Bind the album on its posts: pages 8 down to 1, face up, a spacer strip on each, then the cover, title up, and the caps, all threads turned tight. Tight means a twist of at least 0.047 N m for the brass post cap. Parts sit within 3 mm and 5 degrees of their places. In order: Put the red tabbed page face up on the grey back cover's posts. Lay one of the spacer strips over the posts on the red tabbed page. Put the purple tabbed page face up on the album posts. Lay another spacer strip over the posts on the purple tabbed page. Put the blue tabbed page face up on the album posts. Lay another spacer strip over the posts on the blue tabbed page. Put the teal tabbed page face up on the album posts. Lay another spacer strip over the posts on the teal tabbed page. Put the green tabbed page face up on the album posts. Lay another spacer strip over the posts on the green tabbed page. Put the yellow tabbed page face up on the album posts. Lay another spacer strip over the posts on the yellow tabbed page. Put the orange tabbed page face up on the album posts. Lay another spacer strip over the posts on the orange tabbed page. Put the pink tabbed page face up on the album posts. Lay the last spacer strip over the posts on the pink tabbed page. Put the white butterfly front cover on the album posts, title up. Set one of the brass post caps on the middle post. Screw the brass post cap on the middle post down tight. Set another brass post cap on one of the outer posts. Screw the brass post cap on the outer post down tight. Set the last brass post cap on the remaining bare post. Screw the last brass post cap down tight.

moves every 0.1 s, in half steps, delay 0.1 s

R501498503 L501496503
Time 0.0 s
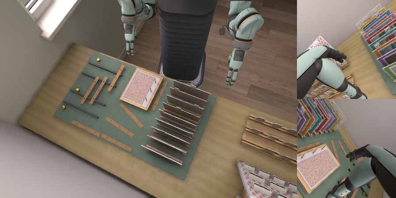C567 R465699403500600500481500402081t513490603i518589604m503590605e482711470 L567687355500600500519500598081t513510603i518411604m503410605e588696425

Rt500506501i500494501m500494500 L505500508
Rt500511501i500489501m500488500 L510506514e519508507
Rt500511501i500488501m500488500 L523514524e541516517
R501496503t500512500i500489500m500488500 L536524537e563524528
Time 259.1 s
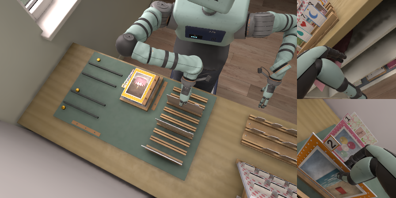C567 R524731341500600498457498410001t513531604i518544606m504545605e465664380 L634777361500600501526499597081t513510603i518411604m503410605e674730449

Rt501511496i499491497m500495498
Rt501511496
hold
R499494502
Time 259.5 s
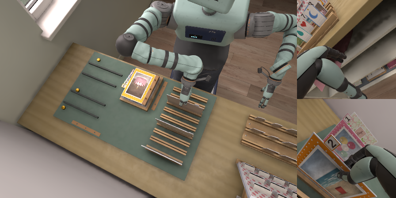C567 R524731341500600498457498410000t513532604i518544606m503545605e465664380 L634777361500600501526499597081t513510603i518411604m503410605e674730449

R499490502
R496484502
R491476504
R480466506
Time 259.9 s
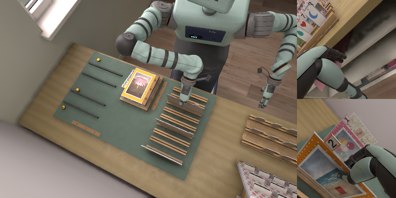C567 R524730341500600499457499410000t513532604i518544606m503545605e465664380 L634777361500600501526499597081t513510603i518411604m503410605e674730449

R468460513
R453454518
R440448524
R426448531
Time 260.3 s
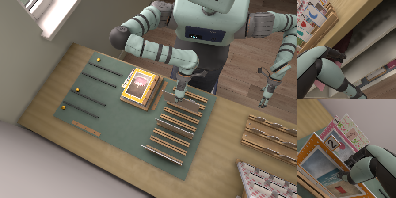C567 R517722343500600498457498410000t513532604i518544606m503545605e458659386 L634777361500600501526499597081t513510603i518411604m503410605e674730449

R415450537
R411452541502502501500
R411454541503504499500
R414460538503506495500
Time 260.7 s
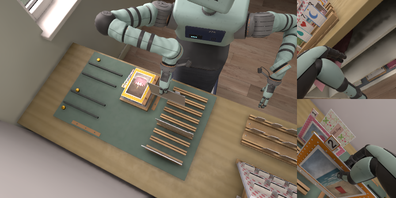C567 R500711350500600498457498410000t513532604i518544606m503545605e443655404 L634777361500600501526499597081t513510603i518411604m503410605e674730449

R421470535504508490500
R428478532506512487500
R434486529508516484500
R441496529508518479500
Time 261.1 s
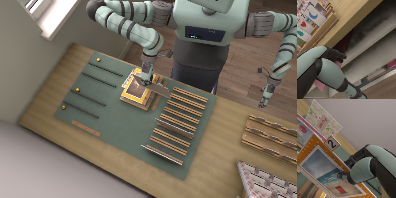C567 R483705357507600501452504412000t513532604i518544606m503545605e431659424 L634777361500600501526499597081t513510603i518411604m503410605e674730449

R447502528509522475500
R450506527510524473500
R451506526511524471500
R452508527511524471500
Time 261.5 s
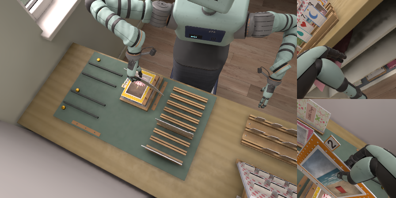C567 R471705363526596505441520422000t513532604i518544606m503545605e427664439 L634777361500600501526499597081t513510603i518411604m503410605e674730449

R452508527510524473500
R452508527510524473500
R452508527511524471500
R452508527511524471500
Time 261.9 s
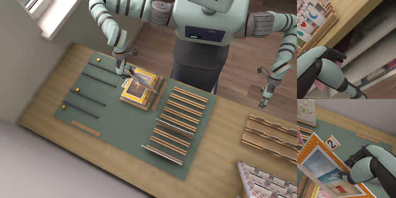C567 R461707369547588505434539436000t513532604i518544606m503545605e426668450 L634777361500600501526499597081t513510603i518411604m503410605e674730449

R452508527510524473500
R452508527510524473500
R454508528510522473500
R454510528511524471500
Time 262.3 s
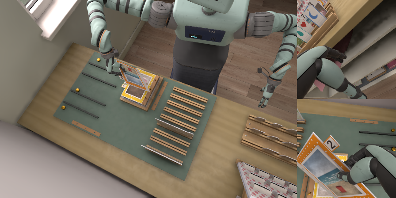C567 R451709374566575501435559452000t513532604i518544606m503545605e426671459 L634777361500600501526499597081t513510603i518411604m503410605e674730449

R454510528511524471500
R460514527510524473500
R470520526510524473500
R479526522510524473500
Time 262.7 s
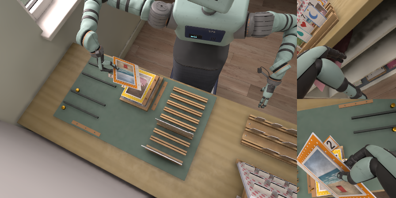C567 R441712380581559493442575469000t513532604i518544606m503545605e428672465 L634777361500600501526499597081t513510603i518411604m503410605e674730449

R486532519508524472500
R494540517508524472500
R502546515511522471500e498510506
R508548514511522471500
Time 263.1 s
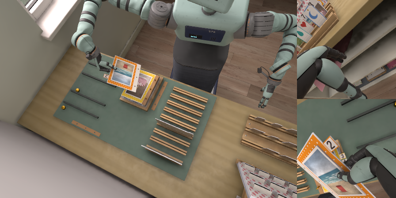C567 R438719384589541481456588484000t513532604i518544606m503545605e428673468 L634777361500600501526499597081t513510603i518411604m503410605e674730449

R510548514510524473500
R510548514509524475500
R510542511508520477500
R508536510508516479500
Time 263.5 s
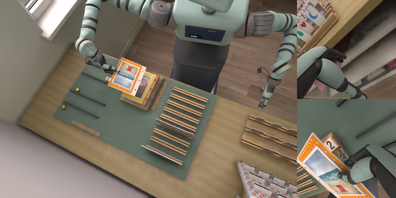C567 R440730386592523467475597497000t513532604i518544606m503545605e428675469 L634777361500600501526499597081t513510603i518411604m503410605e674730449

R506528509508514484500
R506518506505510489500
R506510506502506494500
R504504505501504498500
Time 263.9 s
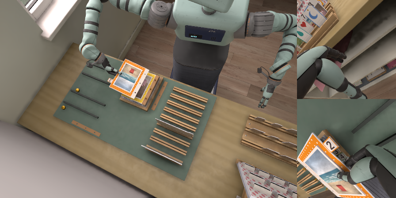C567 R441736387590513458488599505000t513532604i518544606m503545605e428675468 L634777361500600501526499597081t513510603i518411604m503410605e674730449

hold
R502498501500500500500
hold
hold
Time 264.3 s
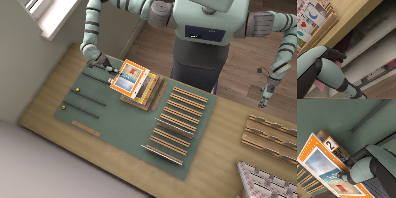C567 R441737387589512457489599505000t513532604i518544606m503545605e428675468 L634777361500600501526499597081t513510603i518411604m503410605e674730449

hold
hold
R504496500
hold
hold
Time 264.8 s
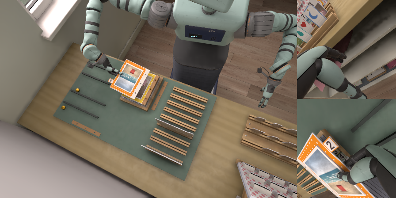C567 R441737387589512457489599505000t513532604i518544606m503545605e428675468 L634777361500600501526499597081t513510603i518411604m503410605e674730449

hold
R507496500
R515494495499498502500
R526494488500496504500
R537496483
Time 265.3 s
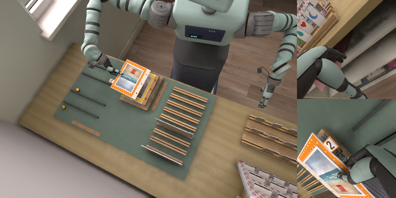C567 R443737386590512457489599505000t513532604i518544606m503545605e428675468 L634777361500600501526499597081t513510603i518411604m503410605e674730449

R542498482501498503500
R540500482
R529504488
R519506493
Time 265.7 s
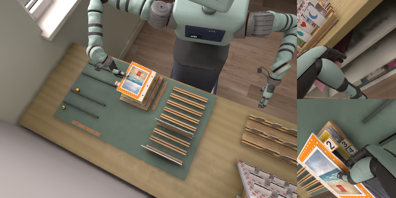C567 R451738382590515459486599505000t513532604i518544606m503545605e427674466 L634777361500600501526499597081t513510603i518411604m503410605e674730449

R511508498
R504508500
R502508501499500502500
R501510503
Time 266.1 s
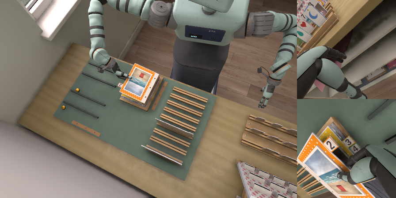C567 R454740381590515459486599505000t513532604i518544606m503545605e426674464 L634777361500600501526499597081t513510603i518411604m503410605e674730449

R501510503
R502508501
R502506501
R501504503
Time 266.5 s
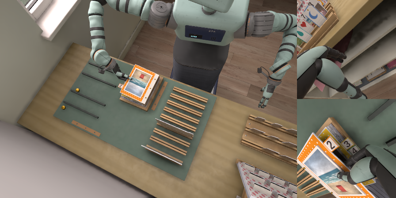C567 R454742381590515459486599505000t513532604i518544606m503545605e426674462 L634777361500600501526499597081t513510603i518411604m503410605e674730449

hold
hold
hold
R502496501502500504500t501506499i500496499m500497499
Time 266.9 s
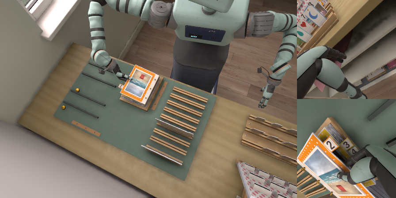C567 R454743381590515459486599505000t513532604i518544606m503545605e426674462 L634777361500600501526499597081t513510603i518411604m503410605e674730449

R502496501504500509500t499500500i500499500m500499500
R502494501508500517500t500499500i500501500m500501500
R504494500513502525500t500499500i500502500m500502500
R504494500516502531500t500499499i500503499m500503499
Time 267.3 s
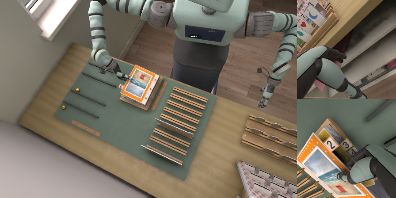C567 R454743381589523460479597508003t513530605i518545606m503545606e426674463 L634777361500600501526499597081t513510603i518411604m503410605e674730449

R504494500516502534500t500498500i500503500m500503500
R503496499518502535500t500493500i500508500m500507500
R502498501518500535500t500495500i500507500
R499500502516500534500
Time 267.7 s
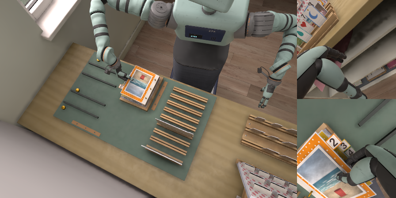C567 R454744381579549463456587521009t513527605i518549606m503549605e426673462 L634777361500600501526499597081t513510603i518411604m503410605e674730449

R495500504516500534500m500502500
R490498505515500536500
R485498509515500536500
R480496513516500534500
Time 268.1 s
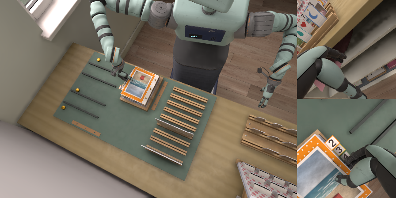C567 R452745382563572471435569530017t513524604i518554606m503554605e425672456 L634777361500600501526499597081t513510603i518411604m503410605e674730449

R474490515516500534500
R472484515516500534500
R474480515514500530500
R481482512511500521500
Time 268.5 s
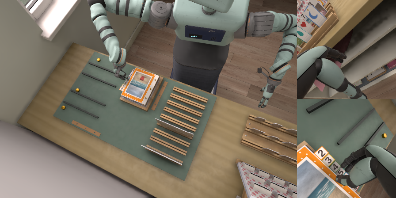C567 R446744385541589480420546538017t513524604i518554606m503554605e424672452 L634777361500600501526499597081t513510603i518411604m503410605e674730449

R489486507507500511500
R495490504503500507500
hold
hold
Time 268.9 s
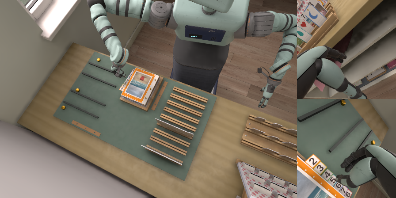C567 R442741386531594485415535540017t513524604i518554606m503554605e424672451 L634777361500600501526499597081t513510603i518411604m503410605e674730449

hold
hold
R499498502
R499500502
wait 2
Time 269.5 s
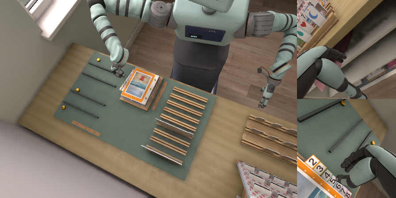C567 R442742387531594485415534540017t513524604i518554606m503554605e424672450 L634777361500600501526499597081t513510603i518411604m503410605e674730449

hold
Rt500499500i500501500
Rt500492502i499510502m500494495
Rt499480502i497522502m501484480
Rt500471499i496529498m502483467
Rt500473497i496524496m502490465
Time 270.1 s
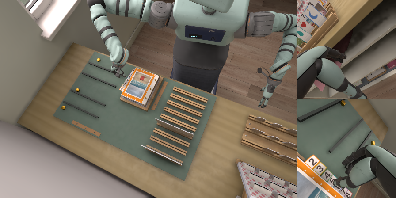C567 R442742386531594485415534540032t512512607i516570608m504542593e424672450 L634777361500600501526499597081t513510603i518411604m503410605e674730449

Rm501497480
Rm500499492
Rm500500496
hold
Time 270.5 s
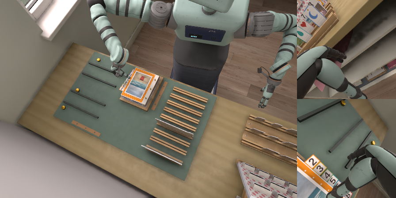C567 R442742386531594485415534540059t512490603i513588604m505536565e424672450 L634777361500600501526499597081t513510603i518411604m503410605e674730449

R498498499500498500500t500508500i499494501
R494498491499494502500t500511497i499489497
R489500476500488504500t500513492i500489495
R481502459500480504500t500513487i500489488
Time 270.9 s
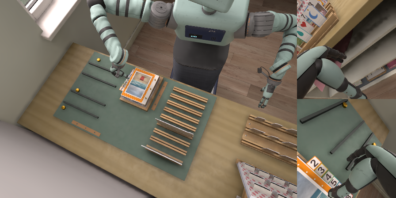C567 R441742385531594486413534537046t513499603i512579604m505536563e424672450 L634777361500600501526499597081t513510603i518411604m503410605e674730449

R471502444498472506500t501511489i501490489
R465504435499466509500t501511493i501490492
R464504430498464511500t501510497i501490497
R463504427498464511500t500502499i500498499
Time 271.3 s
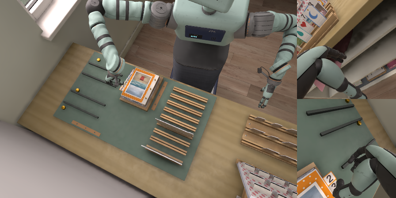C567 R434743372528596493406529517025t514513591i513566592m505536563e424673441 L634777361500600501526499597081t513510603i518411604m503410605e674730449

R462504429498462511500t500503499i500497499m500500498
R464506433495462511500t500501500i500497500m500501500
R467506439495462511500
R471504444498462511500t500502501m500500501
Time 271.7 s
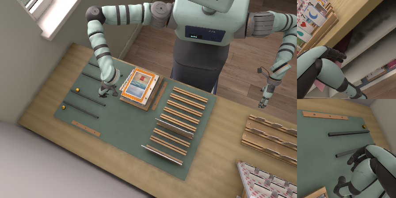C567 R426745357522597499403522489019t514517590i514561591m505537562e424675431 L634777361500600501526499597081t513510603i518411604m503410605e674730449

R474504448498462511500t500501500i500498500e506506468
R474504451495462511500t500501500i500499500e505504473
R474504451495462511500i500498500
R475504453498462511500i500501500
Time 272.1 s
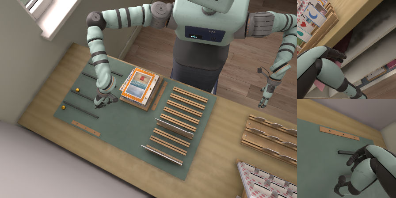C567 R420747345514599504409515461017t514519590i514559591m505536563e425677424 L634777361500600501526499597081t513510603i518411604m503410605e674730449

R475506453498462511500i500501500
R473506452496462510500
R473504452496462510500
R475504453498462511500
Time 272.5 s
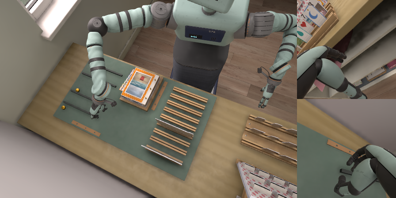C567 R414749334506600506423508437017t514519590i514560591m505536563e426679419 L634777361500600501526499597081t513510603i518411604m503410605e674730449

R476504452498462511500
R475506453496464510500
R476504456496466510500
R479504463496470510500
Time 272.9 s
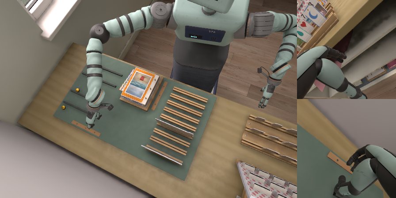C567 R408751323497600506443503418017t514519590i514560591m505536563e428684412 L634777361500600501526499597081t513510603i518411604m503410605e674730449

R485502472497476508500
R490500482498484503500
R494498491499492502500
hold
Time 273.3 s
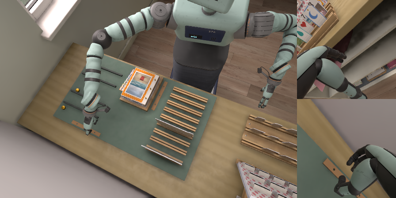C567 R405752317493600504457500410017t514519590i514560591m505536563e430687408 L634777361500600501526499597081t513510603i518411604m503410605e674730449

hold
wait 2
B499499500
R502496501 B500490499
B503476498
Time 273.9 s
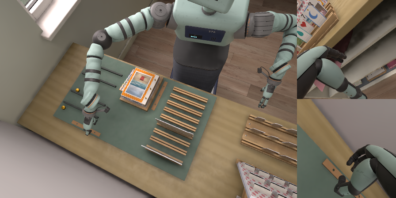C567 R405752317492600504457500410017t514519590i514560591m505536563e430688407 L634777361500600501526499597081t513510603i518411604m503410605e674730449

B504465498
B504463498
B503472499
hold
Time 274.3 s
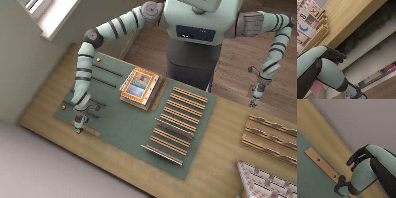C567 R390752320493600504456500410017t514519590i514560591m505536563e417688410 L620777362500600501527499596081t513510603i518411604m503410605e661731450

hold
hold
hold
hold
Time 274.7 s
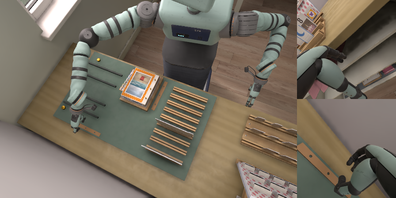C567 R389751320492600504457500410017t514519590i514560591m505536563e414687411 L619778363499600501526499596081t513510603i518411604m503410605e658730451

hold
hold
hold
hold
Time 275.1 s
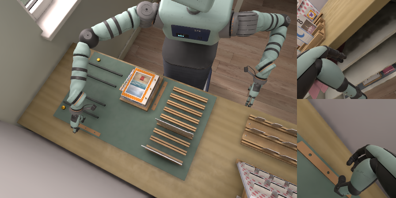C567 R388752321492600504456500410017t514519590i514560591m505536563e414688411 L617777363500600501527499596081t513510603i518411604m503410605e658730451

R502502501
R502512501
R502524501
R502534501
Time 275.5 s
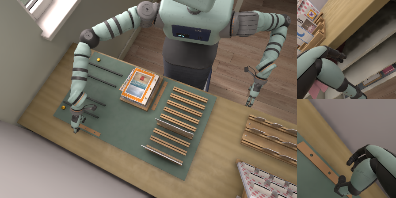C567 R388753320492600504456500410017t514519590i514560591m505536563e414689410 L618777363500600501526499596081t513510603i518411604m503410605e658730451

R502538501500498500500
R503536502
R503528502
R501518503
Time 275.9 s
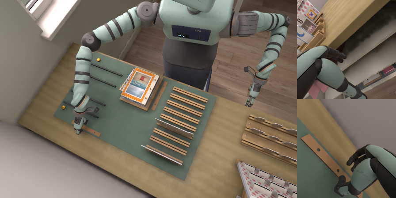C567 R388762320492600504457500410017t514519590i514560591m505536563e415693409 L618777363500600501527499596081t513510603i518411604m503410605e658730451

R501508503
R502502501
hold
hold
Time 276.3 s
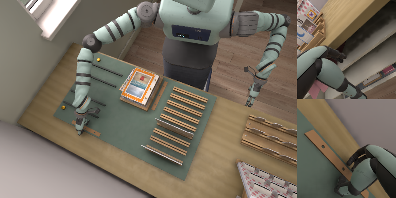C567 R388765320492600504457500410017t514519590i514560591m505536563e415695408 L618777363500600501527499596081t513510603i518411604m503410605e658730451

R499502502
R496504502
hold
hold
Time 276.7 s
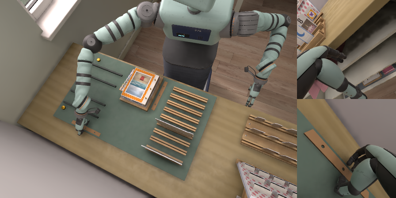C567 R388765320492600503457500410017t514519590i514559590m505536563e415695408 L618777363500600501526499596081t513510603i518411604m503410605e658730451

Ri499501502
Rt500501500
Rt500503501i500499502
Rt500505500i500496501
R500504504
Ri500495501
Rt501502500
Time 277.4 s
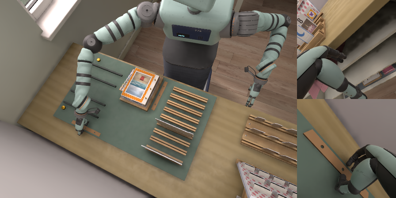C567 R388765320492600503457499410012t514522590i514557591m505536563e415695408 L618777363500600501527499596081t513510603i518411604m503410605e658730451

Rt501502500i501495500
Rt501502500i501495500
Rt500501500
Rt499497500i500496501
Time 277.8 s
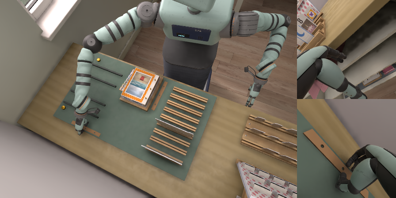C567 R388765320492600503457499410008t515525590i515554591m505536563e415695408 L618777363500600501527499596081t513510603i518411604m503410605e658730451

Rt500500499i500499500m500500499
Rt500503499i500497499m500500497
Rt500503499
Rt500503499m500500497
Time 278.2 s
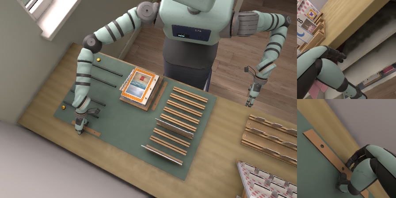C567 R388765320492600503457500410008t514524590i515553591m505536561e415695408 L618777363500600501527499596081t513510603i518411604m503410605e658730451

Rm500500497
hold
Rm500500497
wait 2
Rm500501498
hold
